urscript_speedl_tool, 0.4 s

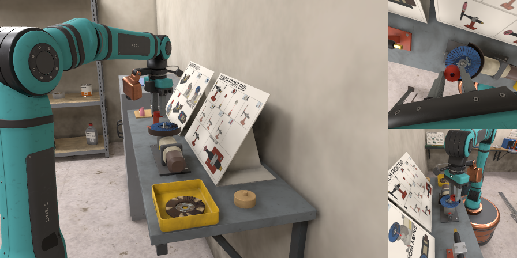R -127 297 1103, -1 100 1, 68 1 -74, 35. Camera 445, 0 31 95, 100 0 0

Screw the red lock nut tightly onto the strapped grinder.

speedl(in_tool([-0.004, 0.043, 0.021, 0.00, 0.00, -0.29]), a=5)
rq_move(196)
